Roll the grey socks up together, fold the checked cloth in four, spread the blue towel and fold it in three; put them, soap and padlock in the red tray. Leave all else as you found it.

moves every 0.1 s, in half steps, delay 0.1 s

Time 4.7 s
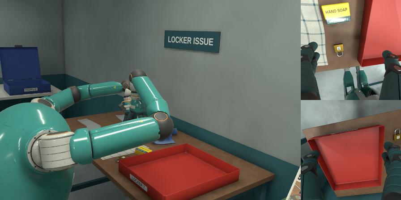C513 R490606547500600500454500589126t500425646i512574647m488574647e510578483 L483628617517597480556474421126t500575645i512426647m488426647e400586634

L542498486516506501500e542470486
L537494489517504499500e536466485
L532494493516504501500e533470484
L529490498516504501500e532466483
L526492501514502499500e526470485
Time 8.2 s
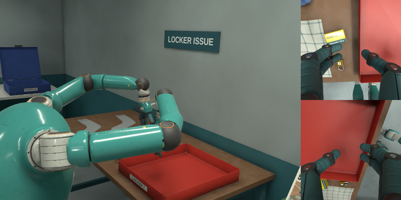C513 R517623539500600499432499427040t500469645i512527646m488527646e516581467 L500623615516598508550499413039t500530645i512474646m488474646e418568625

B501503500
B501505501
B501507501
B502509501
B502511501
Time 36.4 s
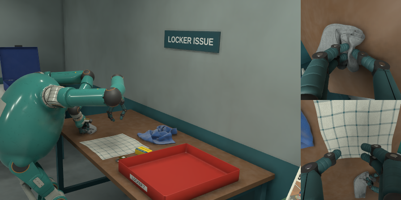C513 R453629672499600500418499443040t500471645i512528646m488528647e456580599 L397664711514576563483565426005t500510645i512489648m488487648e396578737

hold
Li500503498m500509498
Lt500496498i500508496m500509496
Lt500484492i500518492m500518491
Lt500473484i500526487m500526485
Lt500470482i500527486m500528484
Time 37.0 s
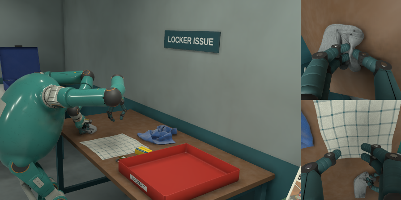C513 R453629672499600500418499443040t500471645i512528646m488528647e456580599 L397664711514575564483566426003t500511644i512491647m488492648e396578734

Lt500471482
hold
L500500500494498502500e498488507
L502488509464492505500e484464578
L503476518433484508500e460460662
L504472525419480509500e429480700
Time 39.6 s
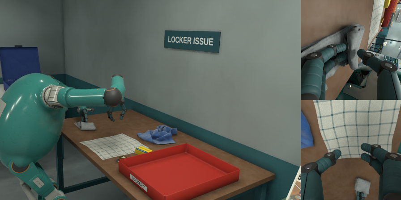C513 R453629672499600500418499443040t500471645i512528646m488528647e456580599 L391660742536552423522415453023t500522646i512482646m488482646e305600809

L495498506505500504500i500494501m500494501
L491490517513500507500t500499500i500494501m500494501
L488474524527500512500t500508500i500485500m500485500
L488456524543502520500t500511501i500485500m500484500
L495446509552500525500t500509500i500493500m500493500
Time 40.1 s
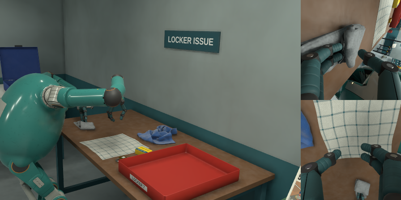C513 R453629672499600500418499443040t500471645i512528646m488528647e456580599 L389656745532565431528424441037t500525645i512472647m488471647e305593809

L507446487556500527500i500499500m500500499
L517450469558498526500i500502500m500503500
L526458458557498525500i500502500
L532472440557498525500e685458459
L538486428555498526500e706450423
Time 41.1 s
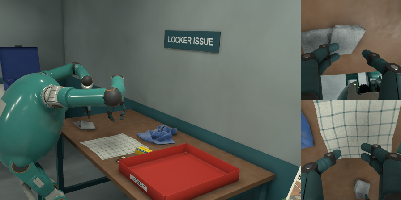C513 R453629672499600500418499443040t500471645i512528646m488528647e456580599 L397642730500600500543500410046t500532645i512469647m488469647e361571794

hold
hold
hold
L498520491514520502500
L499540483528540504500
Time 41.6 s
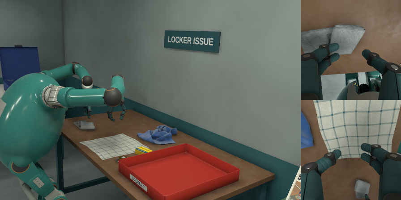C513 R453629672499600500418499443040t500471645i512528646m488528647e456580599 L397643730500600501542501409046t500532645i512469647m488469647e361572794

L501548479535548506500
L501548482533546507500
L499548486523532507500
L498548491511516504500
L499550496504506502500
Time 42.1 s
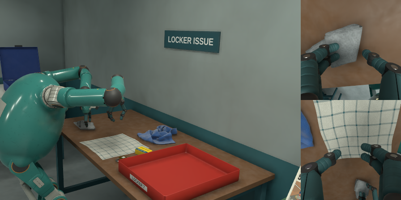C513 R453629672499600500418499443040t500471645i512528646m488528647e456580599 L397656726499596527505527404046t500532645i512469647m488469647e378576779

L500548500t500496500i500505500m500504500
L500530503503500500500t500495500m500505500
L500510503506500498500t500495500i500506500m500505500
L499508508509500498500t500497501i500506500m500505500
L500508510510500500500t500497501i500506500m500505500
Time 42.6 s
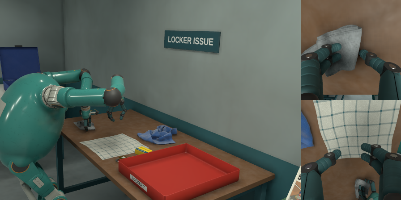C513 R453629672499600500418499443040t500471645i512528646m488528647e456580599 L397663725499595530504530405035t500525645i512474647m488473647e381581776

L500508510511498501500t500497501i500506500m500505500
L499506508511498501500t500497501i500506500m500505500
L499506508514500502500t500498501i500506500m500505500e514494479
L500506507516500501500t500498501i500506500m500505500
L499504506516500501500t500498501i500506499m500505500
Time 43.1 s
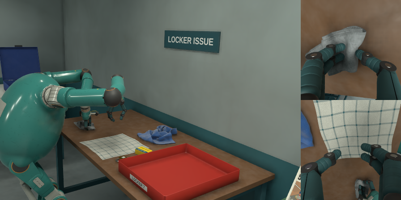C513 R453629672499600500418499443040t500471645i512528646m488528647e456580599 L397663727499592540503540408019t500517644i512482647m488480647e384581772

L499504508518500501500t500498501i500506499m500505500
L500506507521500501500t500498501i500506499m500505500
L499504506524500502500t500498501i500505500m500505500
L498504504528500501500t500498501i500505500m500506500e527492439
L498506504530500500500t500497501i500506499m500506499e527484427
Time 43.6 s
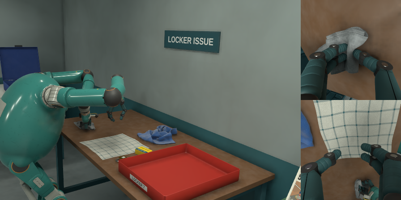C513 R453629672499600500418499443040t500471645i512528646m488528647e456580599 L397664729498583556503556417009t500512645i512487647m488485647e389581763

L500504503520498500500t500499501i500507499m500507499
Lt500503501i500508499m500508499
Li500508499
Lt500494498i500508497m500508497
Lt500482492i500517492m500516492
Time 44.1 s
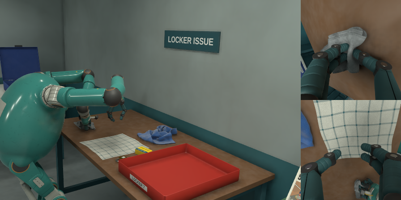C513 R453629672499600500418499443040t500471645i512528646m488528647e456580599 L397664730498575566503566425007t500512645i512489649m488488648e393579753

Lt500471484i500525486m500525487
Lt500469481i500528484m500527485
hold
hold
L500500503494500499500e496488508
L500490510468492497500e472464565
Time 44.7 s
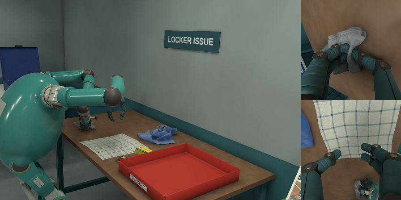C513 R453629672499600500418499443040t500471645i512528646m488528647e456580599 L397664730498576566503566425004t500510645i512489648m488489648e393579753

L499476518437486493500e429454638
L498470524421482490500e390468672
L498472527419482489500i500527485e361494670
L498476527420482488500e344516648
L496480528418480482500e324528622
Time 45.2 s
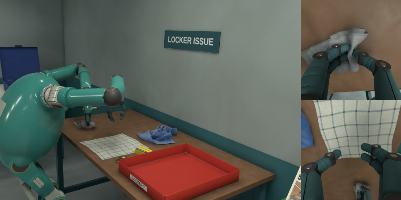C513 R453629672499600500418499443040t500471645i512528646m488528647e456580599 L397658734500600510518510402004t500511645i512491647m488490647e371572786

L495484529416478479500m500525487e311536599
L493486530419478476500
L493490530419478476500
L496492531427480473500
L496498531439482473500i500524487
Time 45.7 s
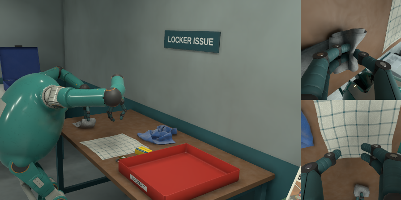C513 R453629672499600500418499443040t500471645i512528646m488528647e456580599 L396654740525578442530437428003t500511646i512492646m488491646e324582809

L494502528445482474500
L483508533457478477500
L468518547472472484500
L457526556491476495500
L452532559508488507500
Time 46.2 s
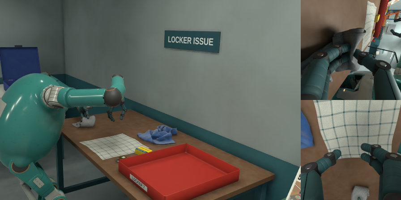C513 R453629672499600500418499443040t500471645i512528646m488528647e456580599 L391656751552546428527411462002t500511646i512493646m488492646e299594808

L464526548512496509500t500472482i500521489m500520489
L483514523506500505500t500486491i500508495m500508495
Lt500503499i500493500m500494500
Lt500509500i500488501m500488501
Lt500510501i500487501m500488501
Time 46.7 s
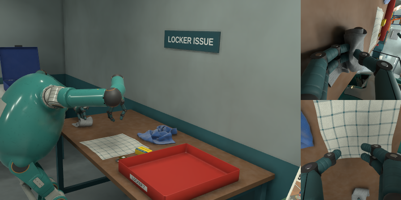C513 R453629672499600500418499443040t500471645i512528646m488528647e456581599 L385660759552553433532415458008t500513645i512489646m488488646e292590807

L499500498t500508501m500490501
Lt500503500i500497500m500493501
Lm500494501
L496496505504500505500t500499500i500501500m500494501
L488488517512500509500
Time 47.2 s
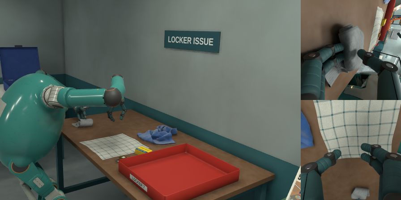C513 R453629672499600500418499443040t500471645i512528646m488528647e456581599 L385660759551553433532415458025t500522645i512479646m488480646e292589807

L483474521523500517500t500509500i500491500m500485500
L482458519535502526500t500511500i500490500m500488500
L490452510542502531500m500495500
L505456496543500533500i500496500
L518460484542498531500t500501500m500502500
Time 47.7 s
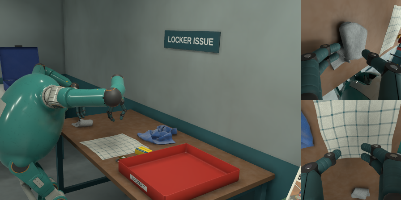C513 R453629672499600500418499443040t500471645i512528646m488528647e456580599 L381651763537579450547438437046t500532645i512470647m488467647e291577805

L523460477542498531500e587500521
L530466467543498533500e626504519
L541480451546498533500e676506506
L549490439547498535500e708498482
L544492449539498528500e678490462
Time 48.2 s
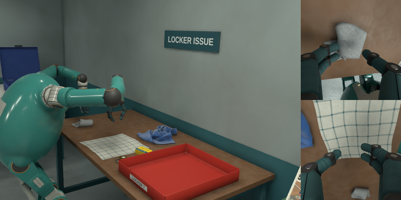C513 R453629672499600500418499443040t500471645i512528646m488528647e456580599 L389643753510599486559483421046t500532645i512469647m488468647e320578809

L521496471521500514500e592494472
L501500492505500504500e524504492
hold
hold
L497530480523512513500
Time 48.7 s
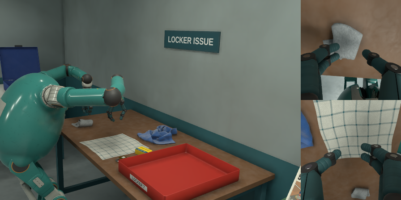C513 R453629672499600500418499443040t500471645i512528646m488528647e456580599 L392642749500600500560500420046t500532645i512469647m488469647e344577804

L492560460543522527500
L494568459542522526500
L494564472529514518500
L495562486514508509500
L498556497505502504500t500496500i500504500m500505500
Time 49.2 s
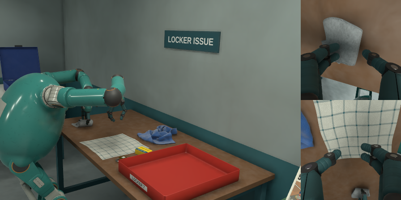C513 R453629672499600500418499443040t500471645i512528646m488528647e456580599 L391657742484594529545533417046t500532645i512469647m488469647e368584791

L498536501504500502500t500495500i500505500
L500512503507500502500t500495500i500505500m500505500
L496508508508500504500t500497501i500505500m500505500
L495508509509500505500t500497501i500505500m500506500e513496487
L495506506510500507500t500497501i500505500m500506500e519490483
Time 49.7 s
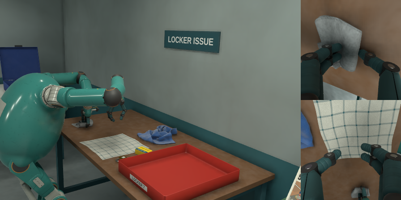C513 R453629672499600500418499443040t500471645i512528646m488528647e456580599 L390663742482592535544539419031t500522644i512475647m488474647e372588787

L496506505513500507500t500498501i500505500m500506500e523488477
L496506505513500507500t500498501i500505500m500506500e523488475
L496504505514500509500t500498501i500505500m500506499e525486471
L496506505517500509500t500498501i500505500m500506499e529482465
L496506505521500511500t500498501i500506500m500506500e535478453
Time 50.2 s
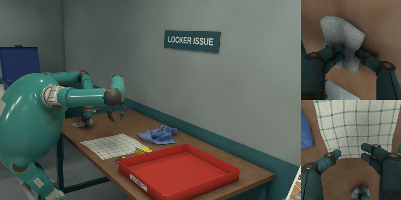C513 R453629672499600500418499443040t500471645i512528646m488528647e456580599 L389663743475585546540552425019t500516644i512480647m488480647e378585781

L496506505521500511500t500498501i500506500m500506500e535478448
L496506505519500511500t500497501i500507499m500506499e529480455
L496506508510498507500t500502501i500508499m500508499
L496506508i500508499m500508499
L496506505t500501501i500504499m500503499
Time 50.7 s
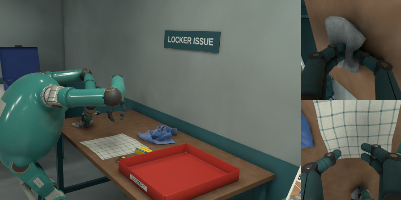C513 R453629672499600500418499443040t500471645i512528646m488528647e456580599 L389664745469575558536566434013t500513645i512483648m488483648e385580770

Lt500489496i500512495m500512495
Lt500478489i500521490m500521490
Lt500471482i500528486m500528486
hold
Lt500474484m500526487
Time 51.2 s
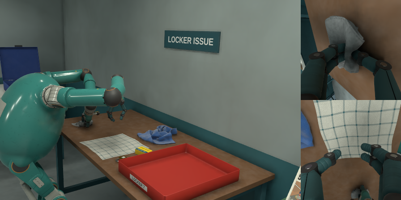C513 R453629672499600500418499443040t500471645i512528646m488528647e456580599 L388664745469575558536566434007t500509643i512485647m488485647e385580770

hold
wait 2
L495492506469498483500e457460556
L491478514442496467500e401438614
L487472520430494461500e355450639
L487476520430492461500
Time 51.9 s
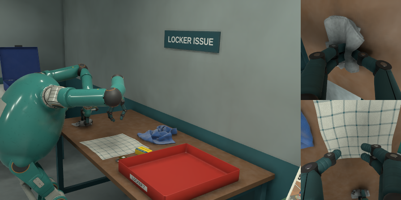C513 R453629672499600500418499443040t500471645i512528646m488528647e456580599 L388661747481591536546541421006t500509643i512486647m488486646e376573782

L487478520431492460500m500525488
L487480520434494460500i500525487
L486484521434494460500
L484488522440494461500
L487490520448494465500
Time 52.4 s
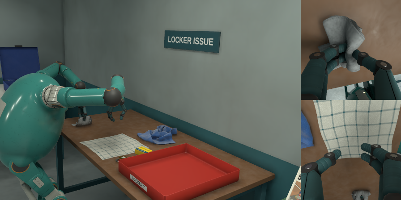C513 R453629672499600500418499443040t500471645i512528646m488528647e456580598 L385656751517595474553469421005t500510644i512487646m488487646e325573808

L491492517454494470500i500524488
L491496517455494471500
L491498517458494472500
L489500516462496471500e443524491
L489500516465496471500e451530492
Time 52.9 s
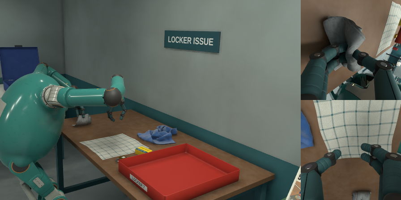C513 R453629672499600500418499443040t500471645i512528646m488528647e456580599 L382654755544569443542428445005t500510644i512488646m488488646e296576806

L488500517464496472500e468530494
L479506526470492478500e472518494
L466516541482488483500
L455526552496490495500
L450528556508496507500
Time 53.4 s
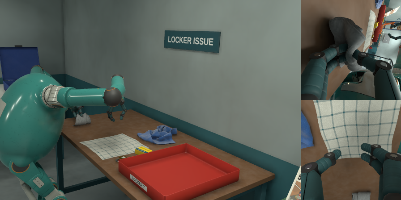C513 R453629672499600500418499443040t500471645i512528646m488528647e456580599 L376656764559546434531411465005t500510644i512488646m488488645e286581804

L458524544510500510500t500476486i500521490m500520491
L480512520506500505500t500489494i500510495m500509496
L495504504t500505500i500497499m500497500
Lt500511502i500492501m500492501
Lt500511502i500492501m500492501
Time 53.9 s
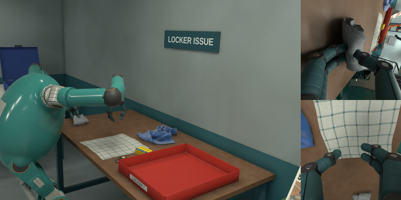C513 R453629672499600500418499443040t500471645i512528646m488528647e456580599 L369660771558552437535415461011t500514644i512486646m488486646e283577802

Lt500509502i500494501m500493501
Lt500503500i500498500m500498500
Lt500499500i500498500m500498500
L495496506504500505500
L487486515510500510500
